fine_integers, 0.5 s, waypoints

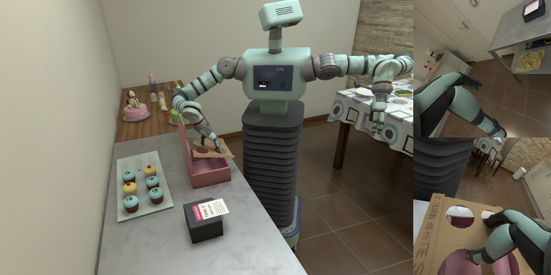R 387 -249 99, -13 -25 -96, 7 96 -26, 52, tips 13 11 105, 18 82 106, 4 71 105. L 350 404 252, 0 0 -100, -100 0 0, 81, tips 13 10 103, 18 -89 104, 3 -89 105. Base. Camera 1365 153 713, -82 -34 -47, -34 94 -9
38669,-24856,9877,-1325,-29966,3883,5214,1291,1147,10468,1763,8161,10613,367,7081,10546,35042,40424,25152,22170,-22196,0,8060,1267,1031,10332,1784,-8899,10428,346,-8948,10526,0,0,0

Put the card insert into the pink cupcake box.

38874,-25292,8373,-1350,-29847,4059,3747,1310,1454,10449,1768,7910,10668,360,6962,10537,34975,40394,25180,22167,-22195,15,8060,1267,1031,10331,1784,-8899,10428,346,-8948,10526,-4,1,6
